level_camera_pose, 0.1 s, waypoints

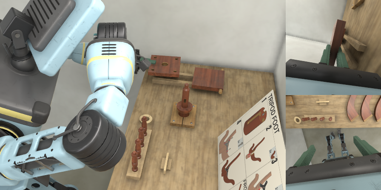R -79 659 766, 0 100 0, 2 0 -100, 110. L 44 933 1328, 95 0 -30, 0 100 0, 18. Base. Camera 1018, 0 64 77, 100 0 0
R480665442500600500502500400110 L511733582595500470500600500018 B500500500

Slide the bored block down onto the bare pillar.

R480665441500600500502500400110 L511733582595500470500600500000 B494479509
